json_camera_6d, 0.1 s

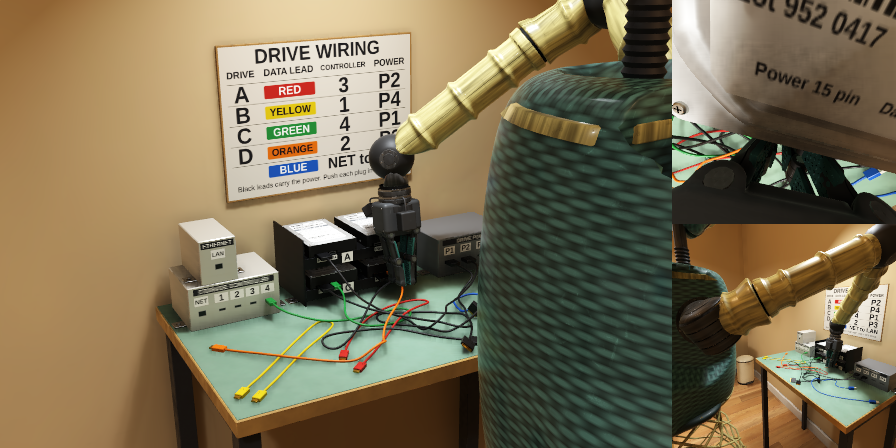R 127 99 1570, 9 98 17, 90 -16 40, 7. Base. Camera 619, -3 -95 -30
{"arm": {"position": [0.127, 0.099, 1.570], "rotation": [-0.423, -0.117, 0.899, 0.901, -0.157, 0.403], "gripper": 0.007}, "base": [0.000, 0.000, 0.000]}

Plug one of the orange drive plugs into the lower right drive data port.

{"arm": {"position": [0.124, 0.094, 1.573], "rotation": [-0.424, -0.123, 0.897, 0.901, -0.156, 0.404], "gripper": 0.009}, "base": [0.000, 0.000, 0.000]}
